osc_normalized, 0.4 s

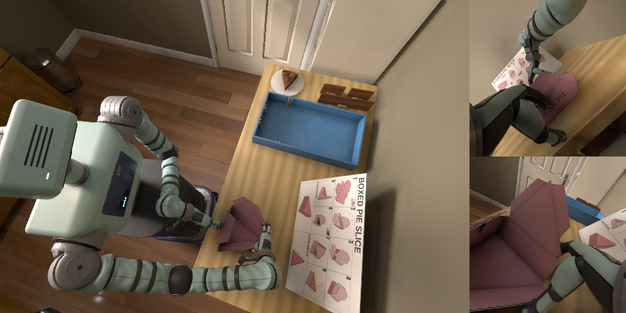R 533 -111 33, -34 7 -94, 38 92 -7, 81, tips 13 -15 100, 17 98 99, 3 98 100. L 350 -79 39, 34 -6 -94, -92 18 -34, 51, tips 12 -7 105, 18 -71 105, 3 -72 105. Base. Camera 505 -107 971, -10 33 -94, 99 11 -6

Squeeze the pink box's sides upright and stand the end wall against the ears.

[0.000, 0.000, 0.000, 0.000, 0.000, 0.000, -1.00, 0.000, 0.007, 0.004, 0.003, -0.012, 0.008, 0.000, -0.019, 0.012, 0.000, 0.000, 0.000, 0.000, 0.000, 0.000, -0.27, 0.000, 0.000, 0.000, 0.000, 0.000, 0.000, -0.001, 0.007, -0.008, 0.000, 0.000, 0.000]
